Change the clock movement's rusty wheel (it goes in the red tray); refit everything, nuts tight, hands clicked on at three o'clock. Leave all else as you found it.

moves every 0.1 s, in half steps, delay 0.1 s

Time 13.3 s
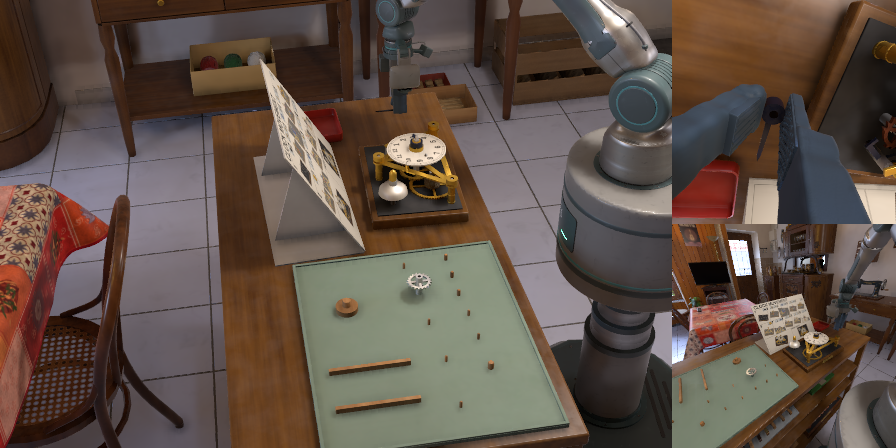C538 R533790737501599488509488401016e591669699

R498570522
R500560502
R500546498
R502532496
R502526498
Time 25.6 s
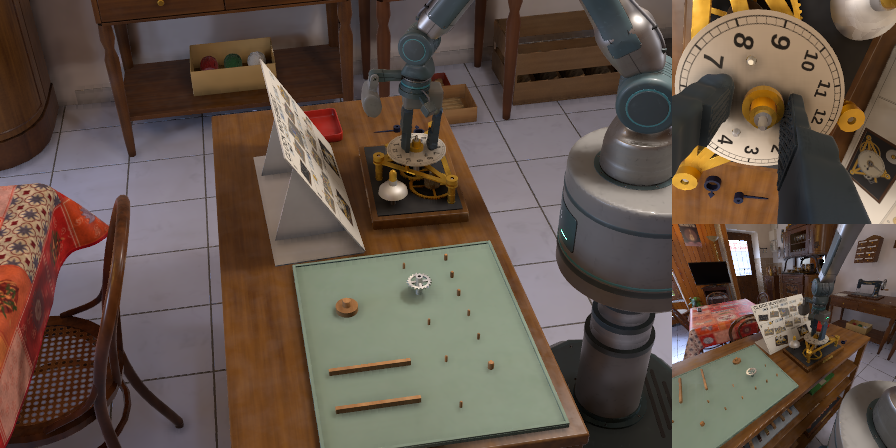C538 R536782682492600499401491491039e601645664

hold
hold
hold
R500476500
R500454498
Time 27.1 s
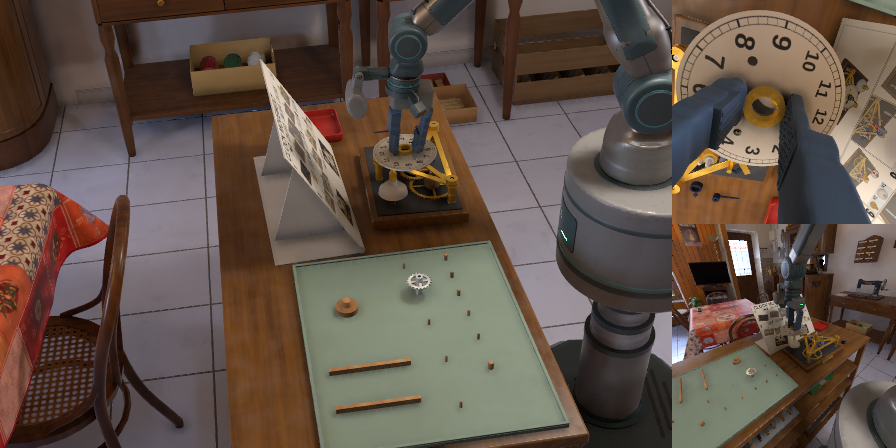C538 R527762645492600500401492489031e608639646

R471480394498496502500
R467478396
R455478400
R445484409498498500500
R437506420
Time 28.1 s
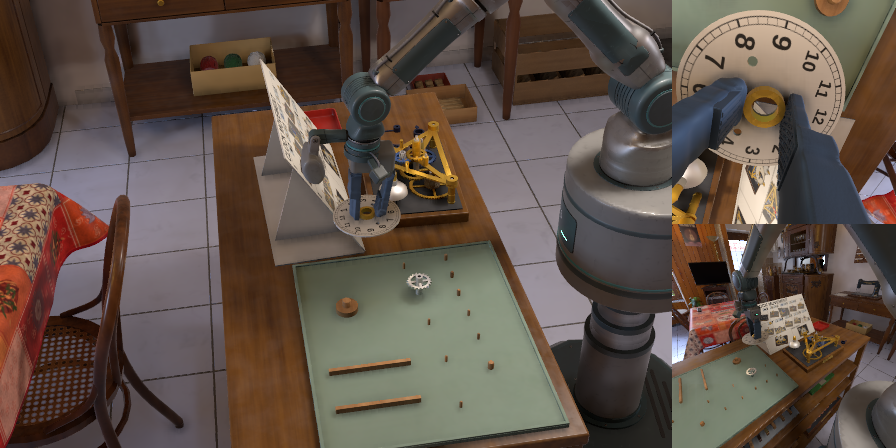C538 R508776607492600499401492487031e587655629

R503570504
R503548504
R501520504
hold
hold
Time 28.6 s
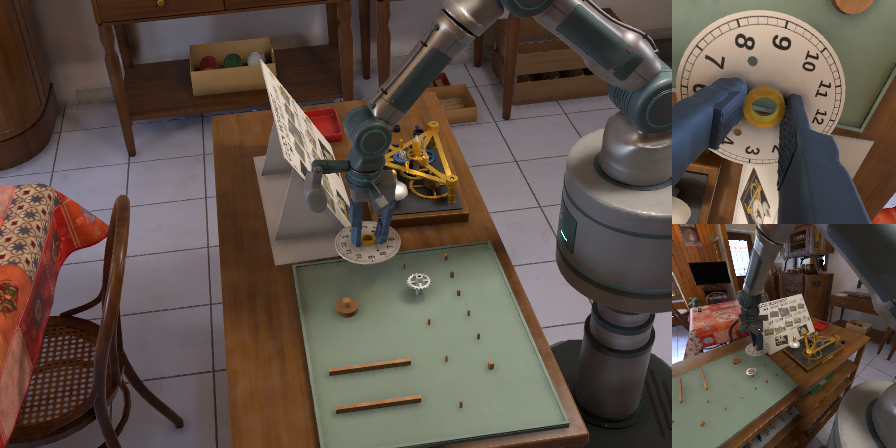C538 R508787608491600499401491487031e583660628

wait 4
R503496504
hold
hold
R502496502
hold
R497500492
R491506473
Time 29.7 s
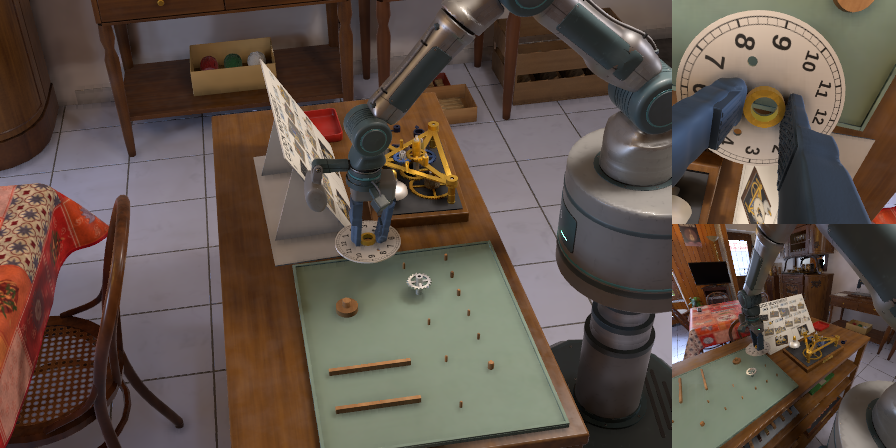C538 R507787608491600499401491487031e582660628

R484512454
R479516443500498500500
R478518437
R476518436
R476516436
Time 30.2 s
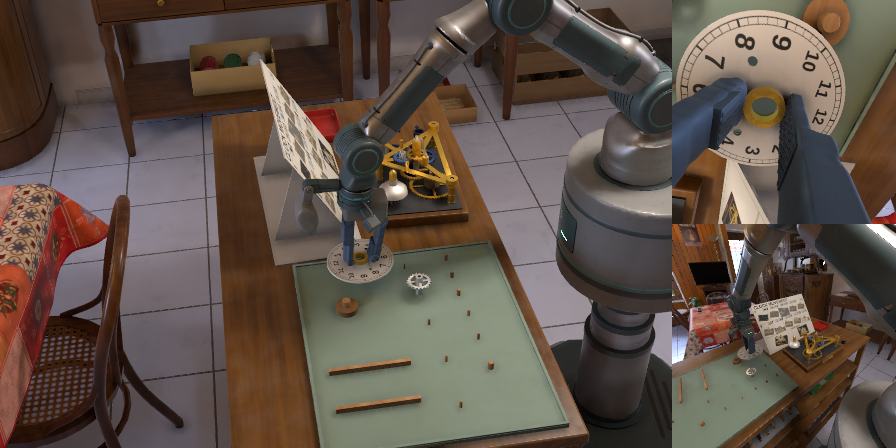C538 R502792594492600499401492486031e577669619

R478516436
R479516445
R486514458
R491512475
R498512488
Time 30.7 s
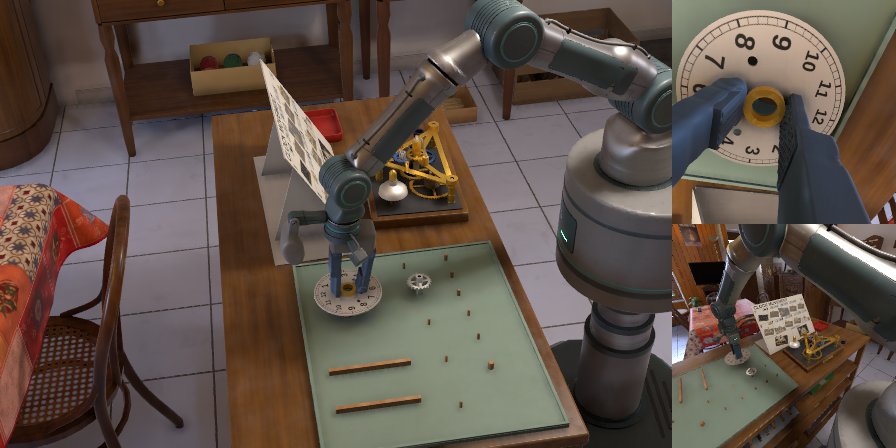C538 R497797581492600499401492486031e574677613

R500518498
R500522502
R502518502
hold
hold
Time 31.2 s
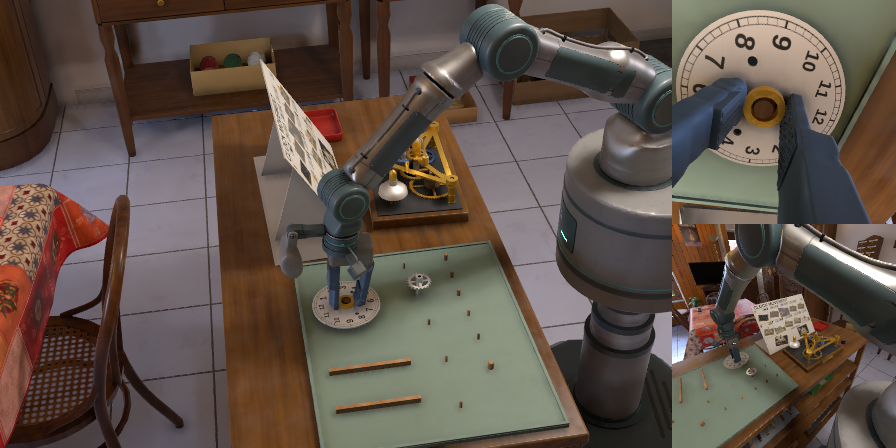C538 R496803579491600499401491486031e572681611

R502500502500500500510
R502500502500500500509
hold
hold
hold
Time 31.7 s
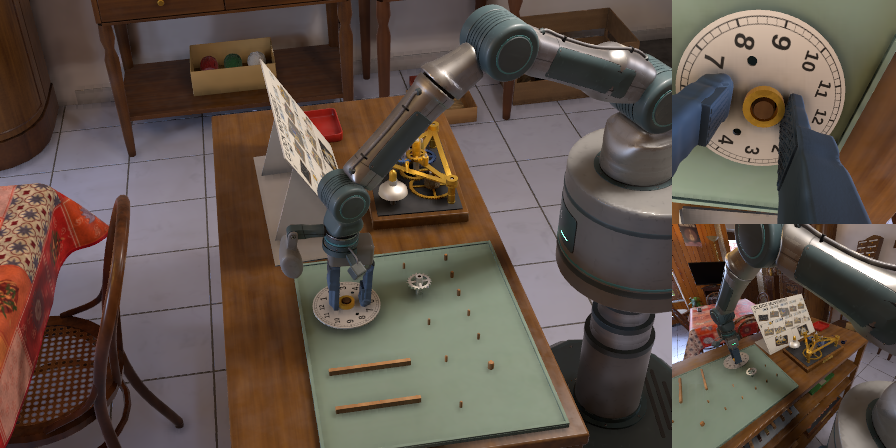C538 R496803579492600499401492486040e572682611

hold
R502496502
R500480502
R499462504
R512446516
R530442530500502500490
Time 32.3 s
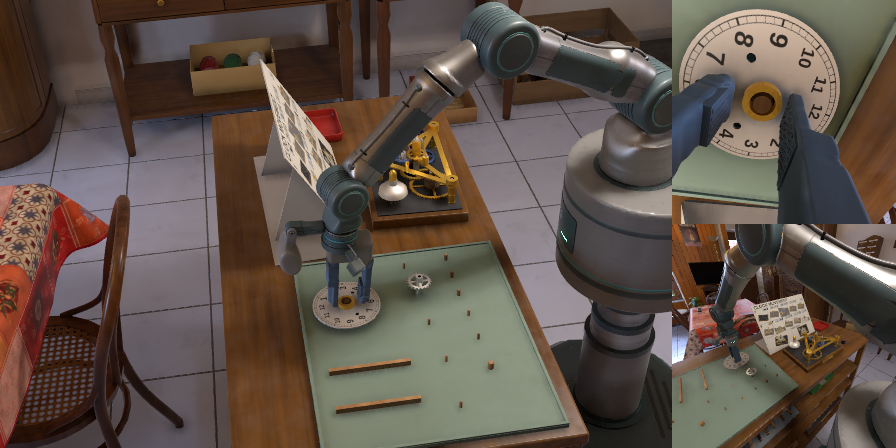C538 R496798579492600499401491486040e574677612

R551448552500502498500
R567460569
R576468580
R578468581501502496500
R578466581
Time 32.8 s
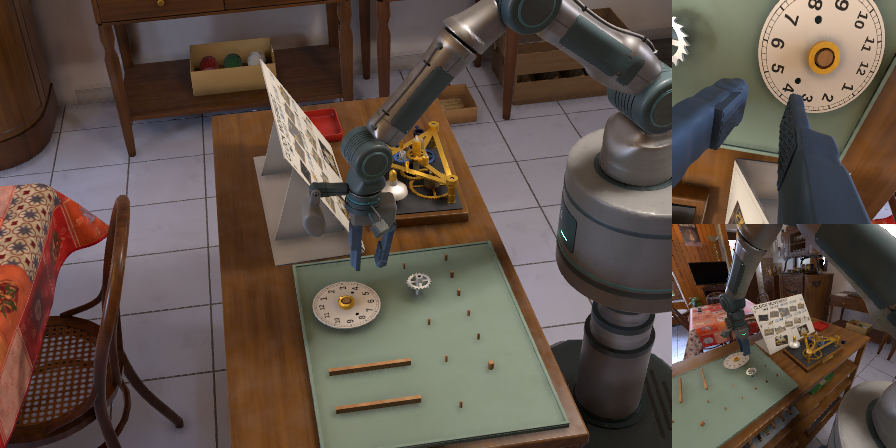C538 R511787595492600499401492487030e586659623

R574466582
R570466587500500496500
R564466590501502494500
R555466595
R547466598502502496500
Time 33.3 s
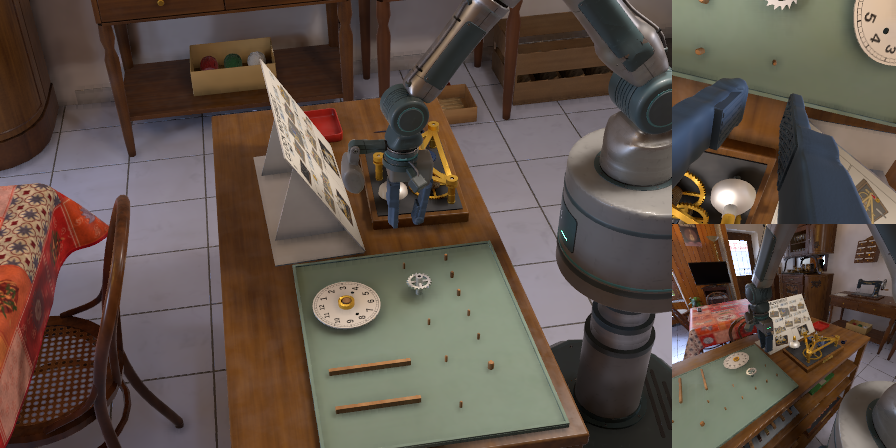C538 R529779618495600499401495489030e599645635

R539466603
R531466606502500496500
R521466609
R512466610502502496500
R506468611
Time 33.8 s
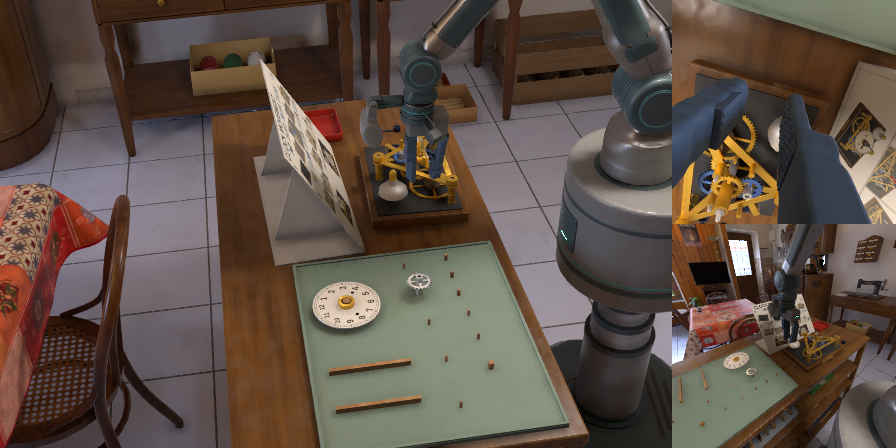C538 R537770645497600499401496489030e609639648

R501468611502502496500
R501468611
R500468608
R501474600502500498500
R500486584502502496500
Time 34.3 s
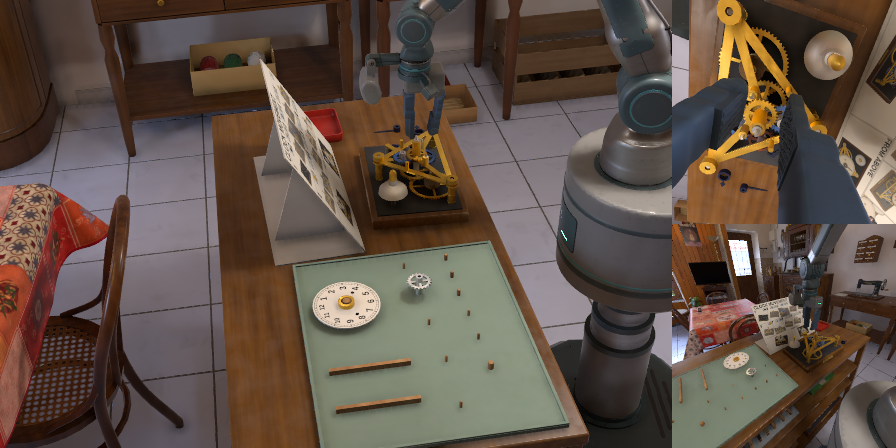C538 R538762674499600499400498491030e611639658

R499510550
R500528518
R500522500
R500506498
hold
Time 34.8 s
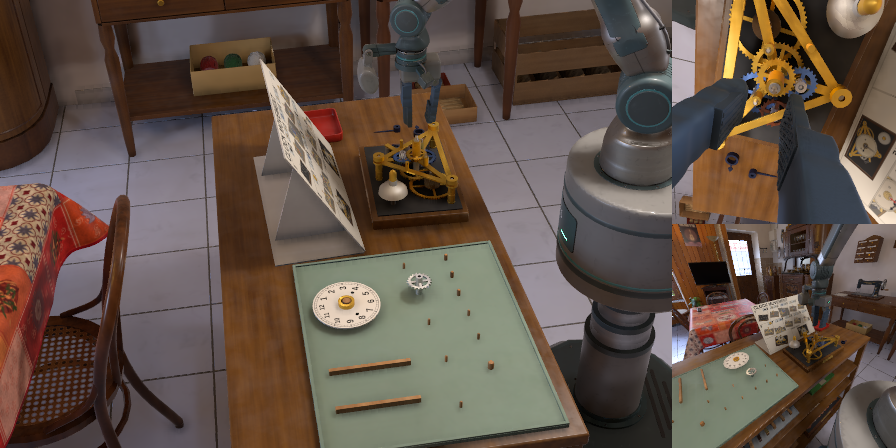C538 R538766683500600500400500491030e608641661

hold
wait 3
R502498496
hold
hold
hold
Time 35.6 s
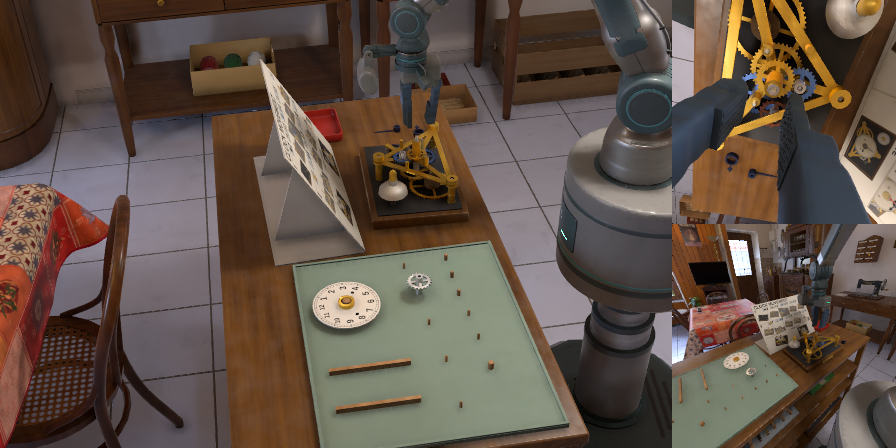C538 R538766682500600500400500492030e608641661

R500518500
R500540500
R502554498
R502554498
R502548498
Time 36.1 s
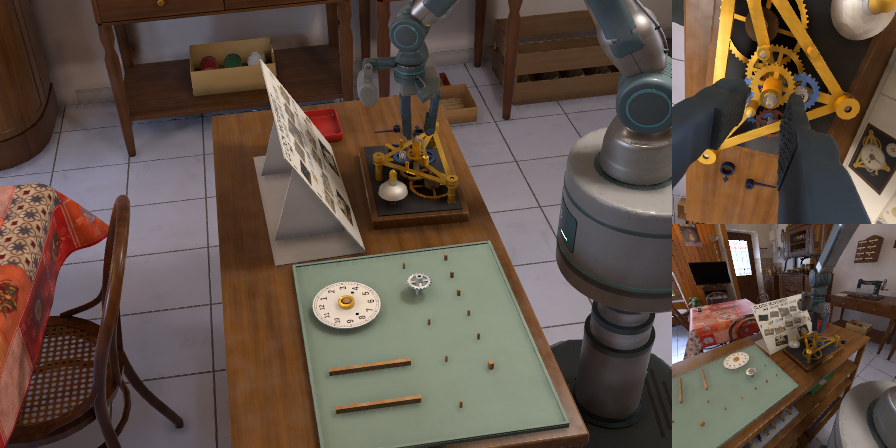C538 R538775682501600500400501492030e604643662

R502540498
R506522499
hold
R506496500
hold
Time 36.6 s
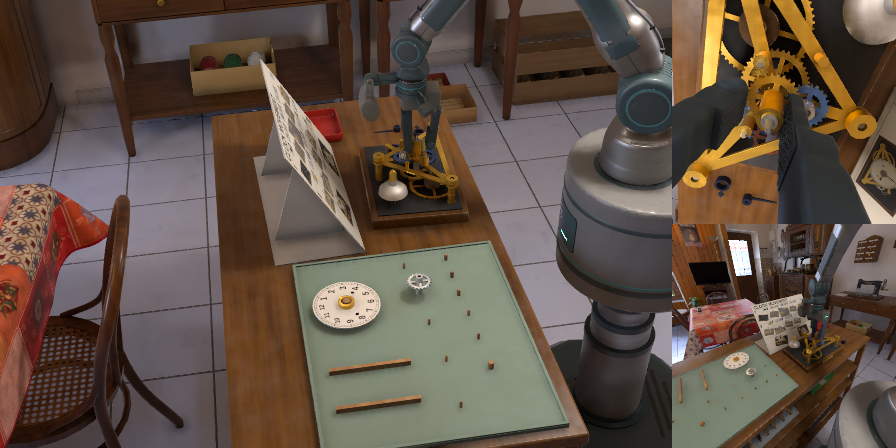C538 R538782682500600500400500492030e599646664

R502498498500500500470
hold
hold
hold
hold
hold
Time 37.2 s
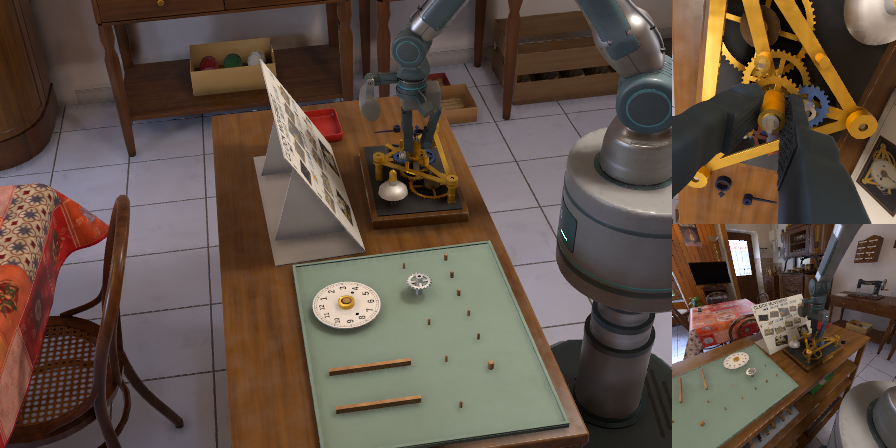C538 R538782682500600500400500491018e599646664

hold
hold
R502476500
R502452500
R502434498
R502428496
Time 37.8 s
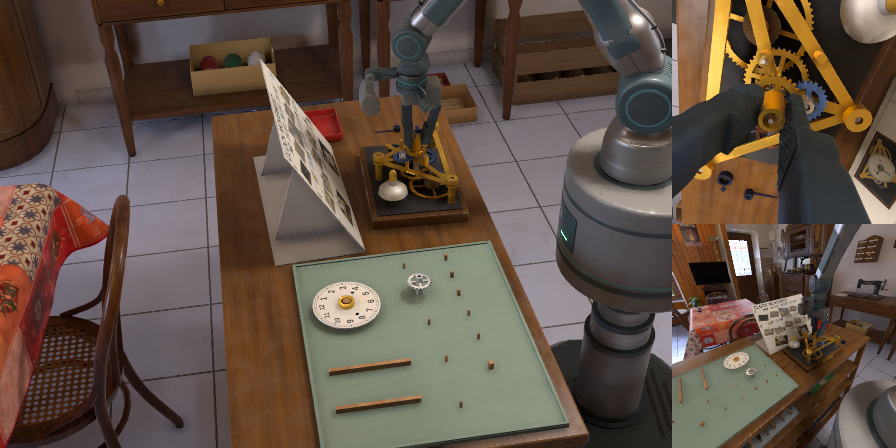C538 R538776682500600500400500491018e604643662

R505426488500496500500
R512432475500492500500
R529470446500484500500
R543510418500474500500
R550532404500470500500
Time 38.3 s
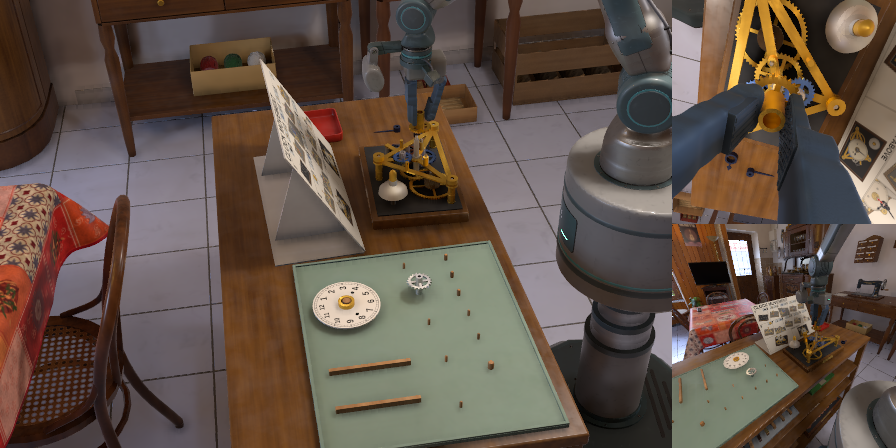C538 R542763675500600501401500483018e614637656

R551532402498470500500
R550532404498472499500
R550532405498472499500
R551536406498470499500
R548542410498472499500
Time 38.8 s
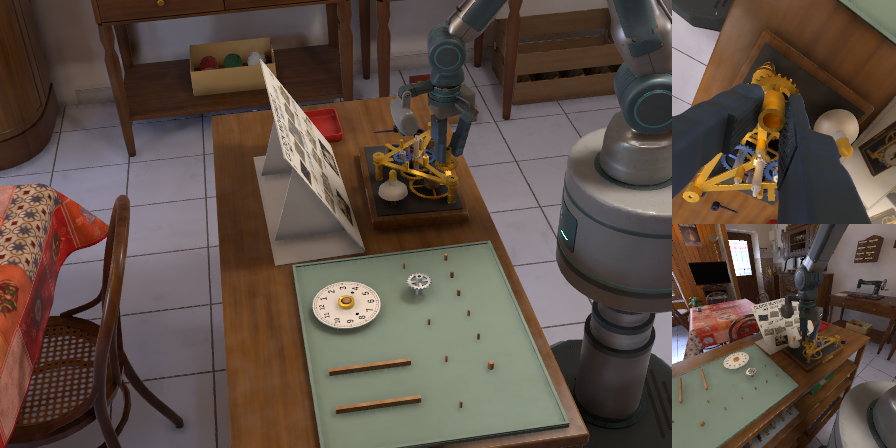C538 R554771652500600501409500459018e617636649

R541560424498476499500
R530580444498482499500
R516592467
R508590488
R503574499497500501500
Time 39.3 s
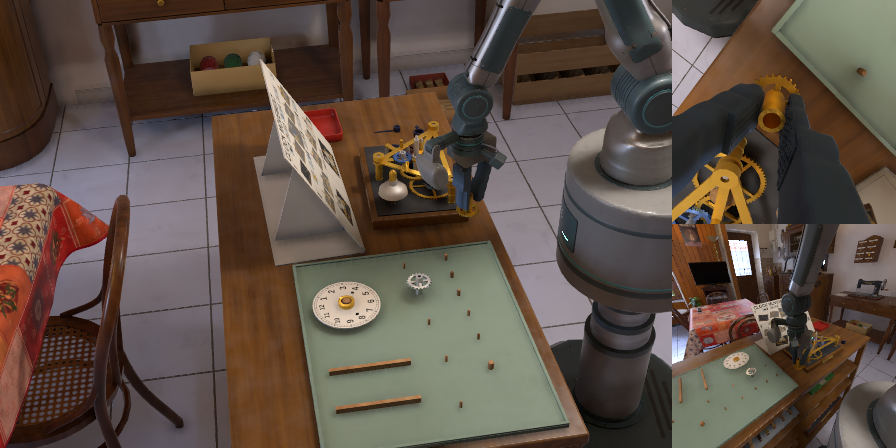C538 R563792634500600501418501443018e602643639

R503554502
R502538501
R502528501
R502514501
hold
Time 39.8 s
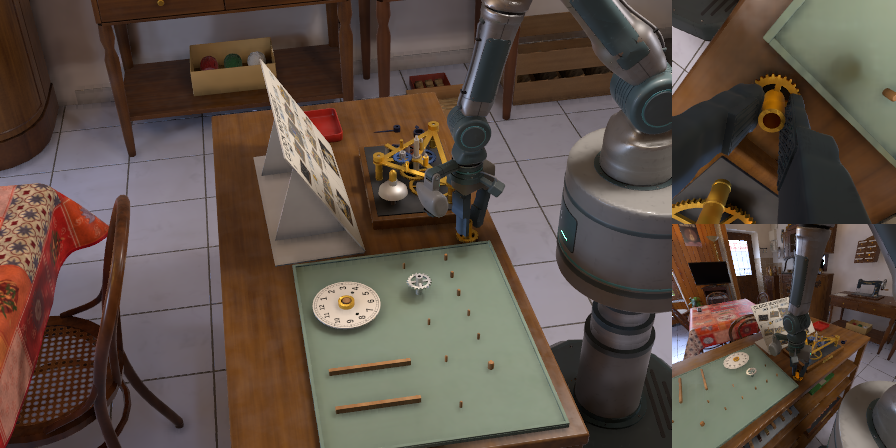C538 R563804634500600500418500443018e592650638

hold
hold
R503500499500500500512
hold
hold
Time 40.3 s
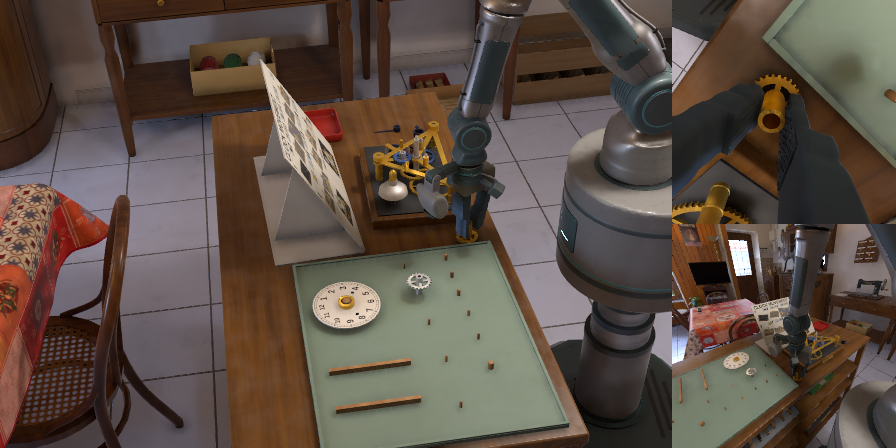C538 R563805634500600500418500443030e592650638

R500496500
R500494500
R498480499
R498462499
R498442499
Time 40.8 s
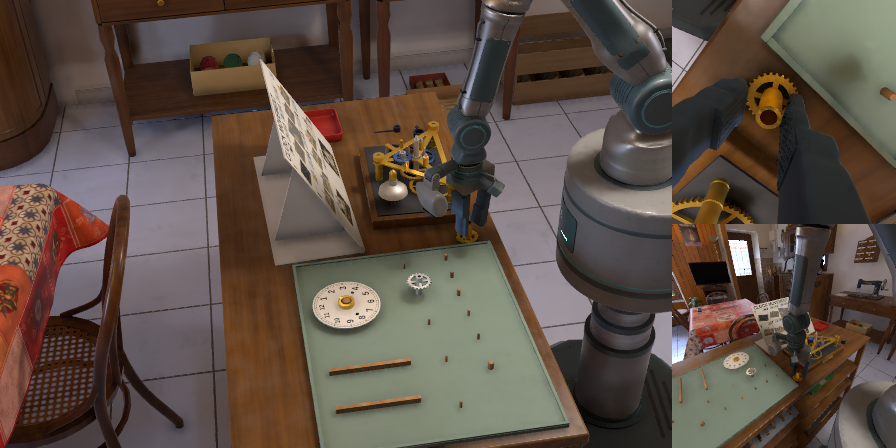C538 R563802633500600500418500443030e593649638

R501430503
R492424519500506500500
R481426541500512500494
R469434564501520498500
R463444581501524498500
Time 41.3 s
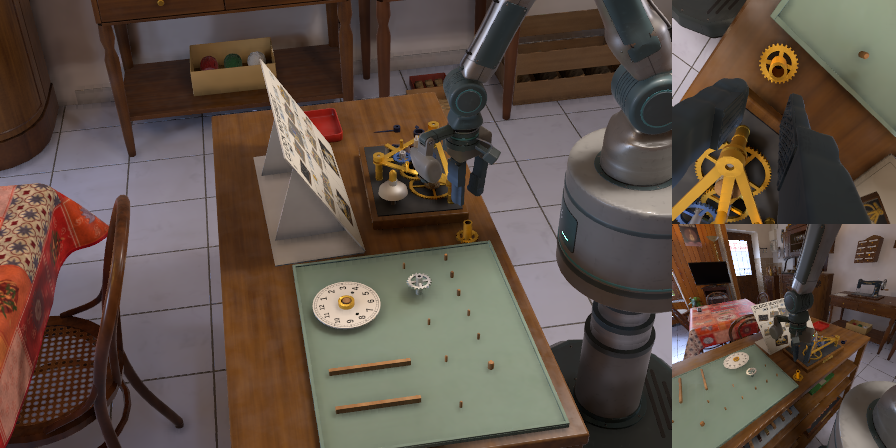C538 R559784639500600500415500448024e609639643

R459450587500526500500
R459452589502526501500
R460450587502526501500
R461450588502528501500
R459450588502528501500
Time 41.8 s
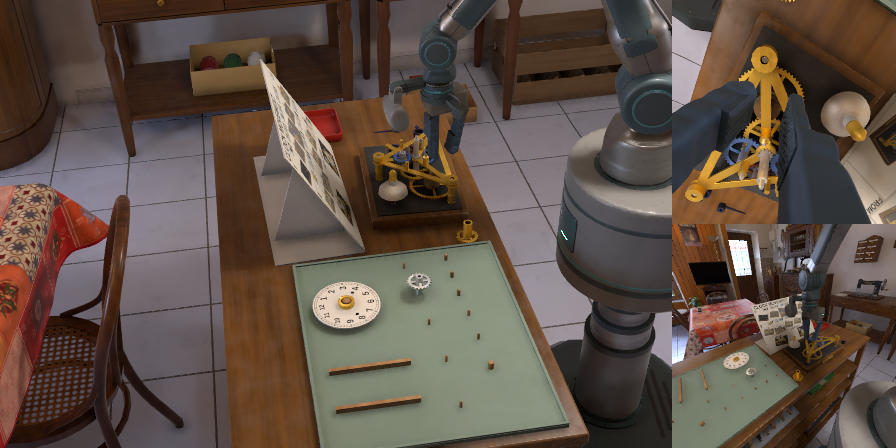C538 R548771662500600499405500470024e613637652

R459452586502526501500
R464462576502524500500
R473476562502520500500
R483504536
R495524512
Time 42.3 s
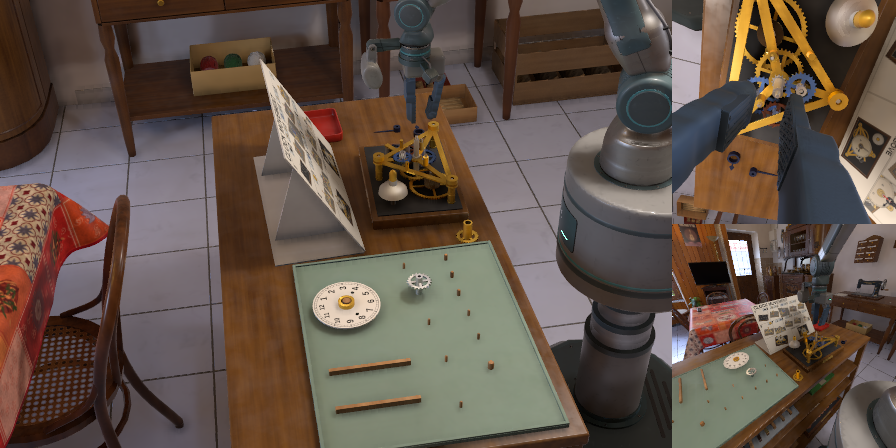C538 R539762682500600499400500491024e610639660

R502522498502500500500
hold
hold
R502496498500500500500
hold
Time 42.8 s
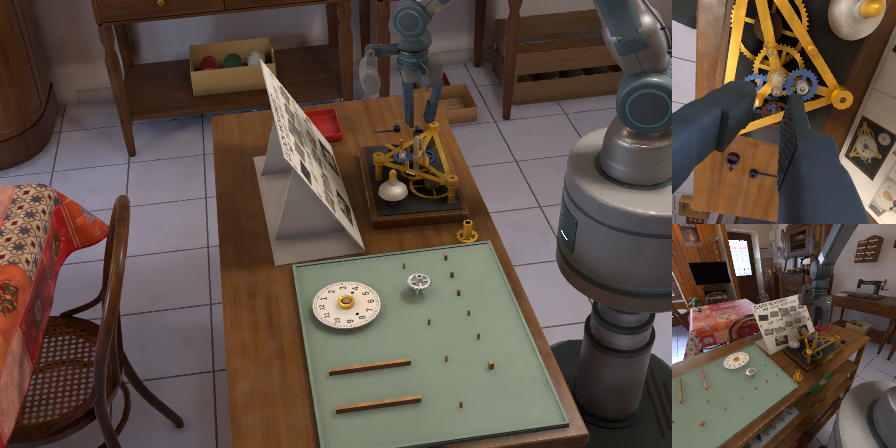C538 R539765682500600500400500491024e609640661

hold
R502520500
R500542500
R500556500
R502554500
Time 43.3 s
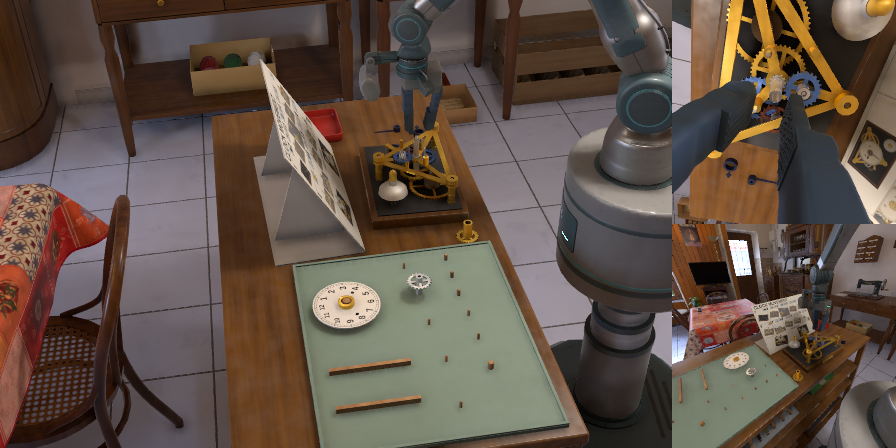C538 R538773683500600500400500491024e604643662

R504548498
R504538498
R504522498
R506508501
hold
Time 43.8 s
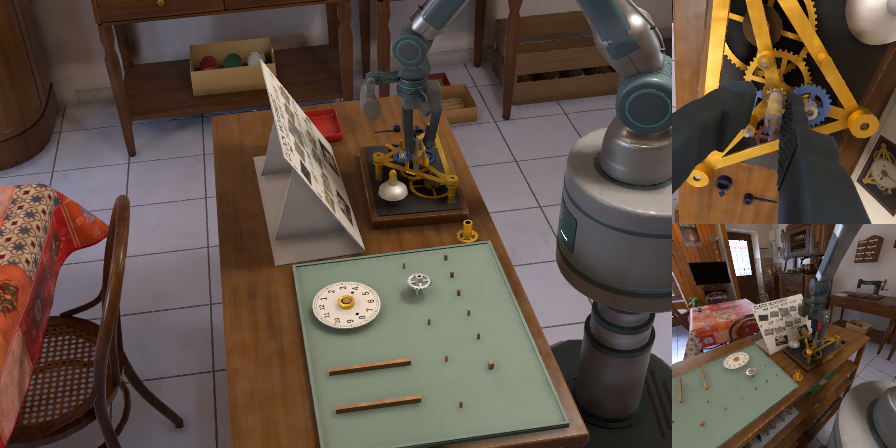C538 R539782683500600500400500491024e599646664

hold
hold
R502496498500500500476
hold
R502498498
hold
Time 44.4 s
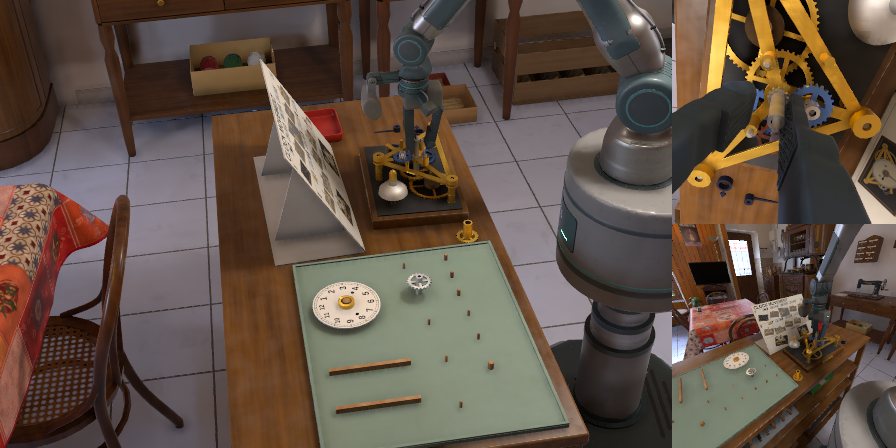C538 R539782683500600500400500491014e599646664

hold
hold
hold
hold
R500476498
R500454498
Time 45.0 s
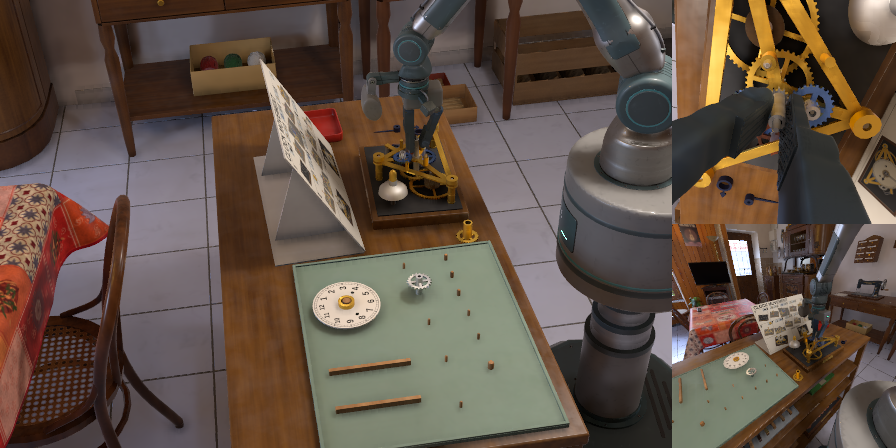C538 R539782683500600500400500491010e599646664

R500436498
R500428500
R500422502
R495426508500504500500
R479470536500512500500
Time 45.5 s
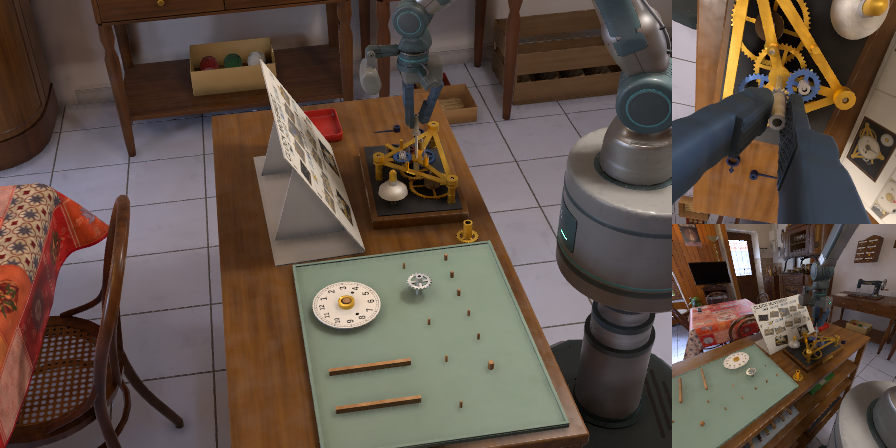C538 R538763683500600500400500492010e610640661

R461520565500518500500
R452554582500522500500
R451558581502524502500
R454556579502524502500
R454556580502524502500
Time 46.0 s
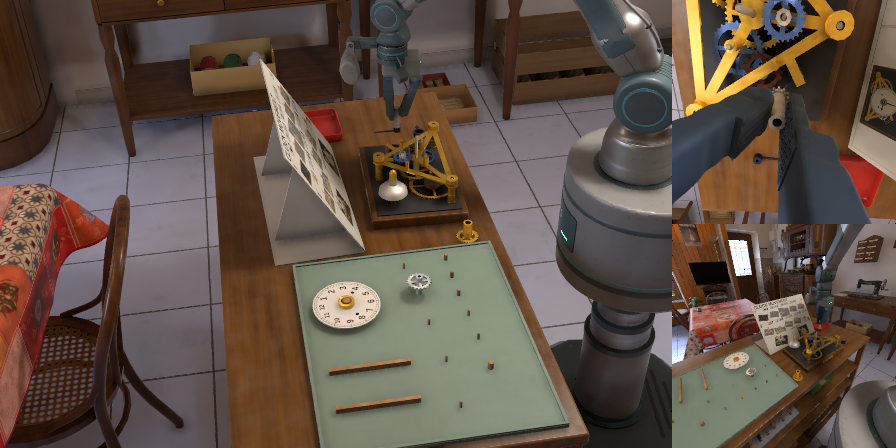C538 R526774703501600499401501512010e595651673

R453558580502524502500
R452558579502524502500
R452556580502522502500
R452556578502522501500
R455554574502522501500
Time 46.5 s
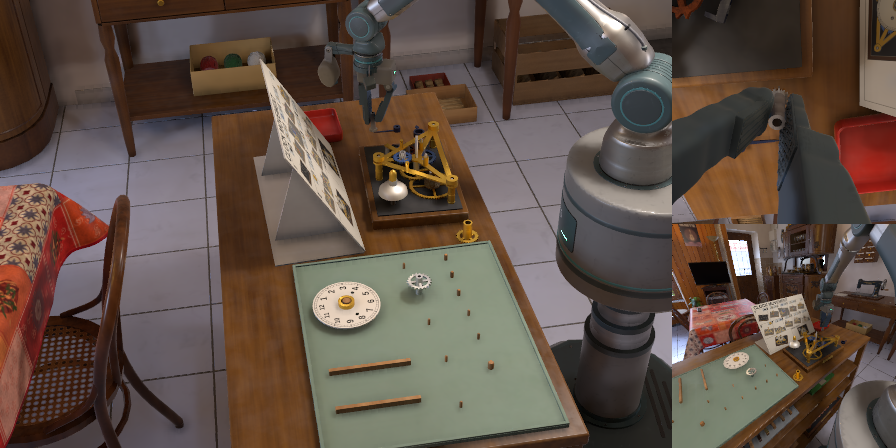C538 R515788722501600499405501530010e584666684

R461550564501520502500
R476544542501512502500
R489540520503506501500
R497534503
R501528497
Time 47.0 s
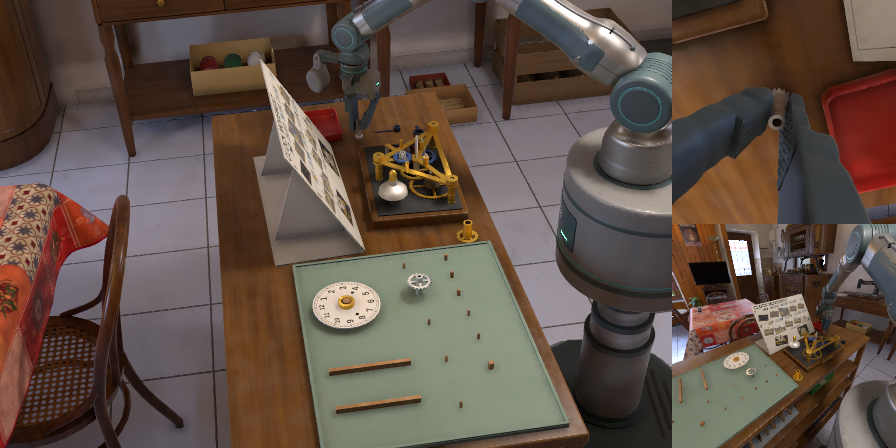C538 R507801734501600500409501542010e576684694

R502516499
hold
R502502499
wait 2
R502500499
R502500499501500502513
hold
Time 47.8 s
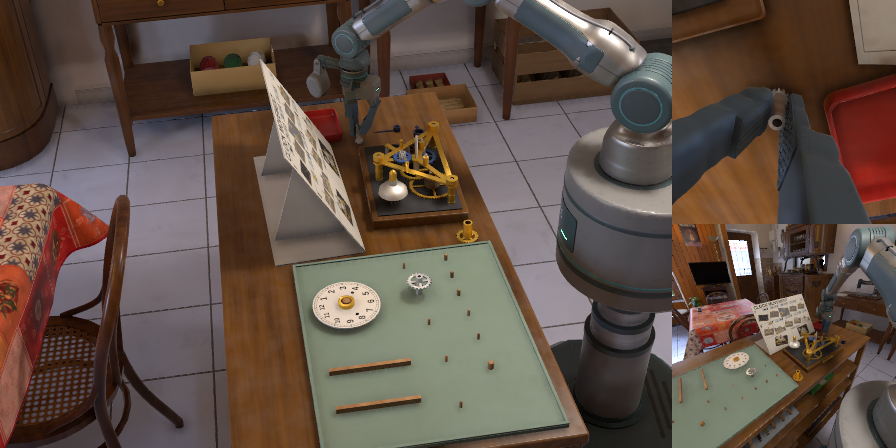C538 R507803734501600500409500542010e575685694

R502500499500500500500
hold
R501492497
R499476498
R497458499
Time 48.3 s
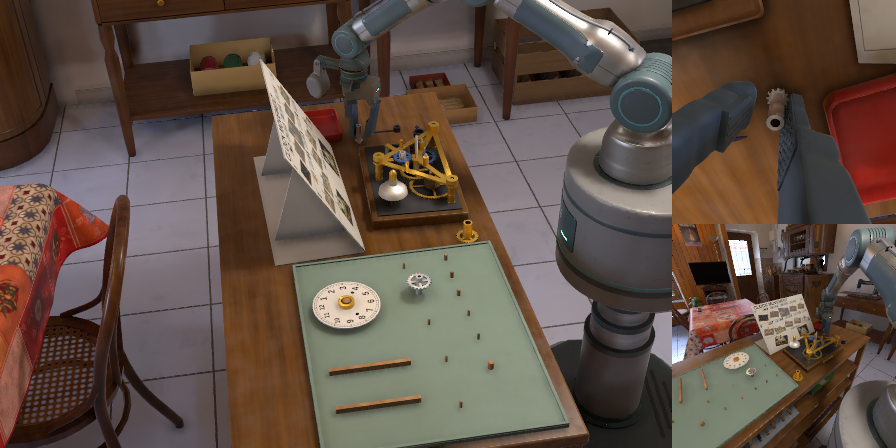C538 R507803735500600500409500542023e576685694

R500440500
R509432496500504500500
R536436483501522502500
R568446470502540504507
R588450461503550505500
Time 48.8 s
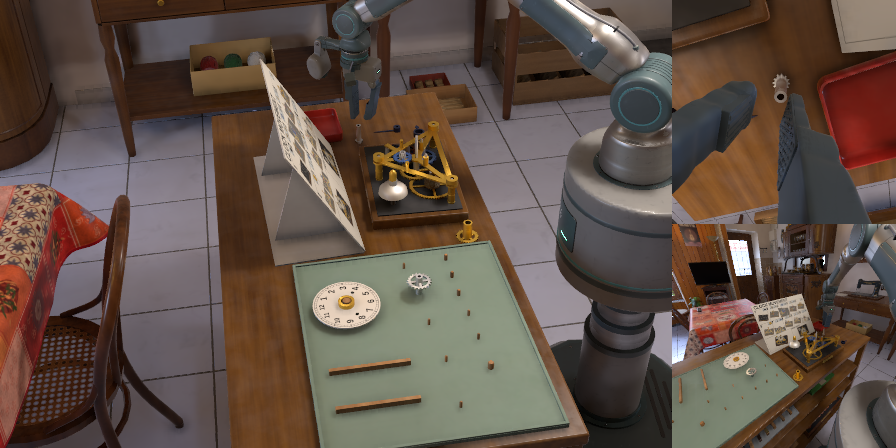C538 R511788733499600501414499551023e583670690

R593452460505554504500
R592452461505554503500
R592452462504554501500
R594452461504554501500
R591456460504554501500
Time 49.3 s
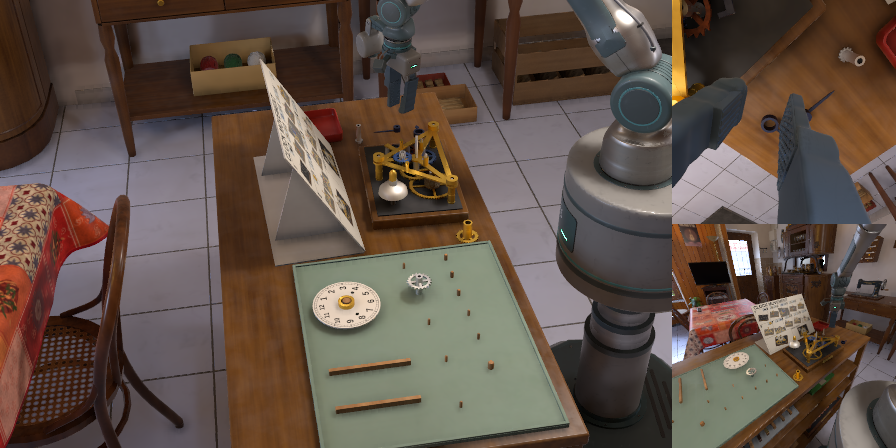C538 R533777724496600505445493583030e598652681

R582464464504548500500
R568478471504540500500
R541504483503524499500
R516524493
R502522498
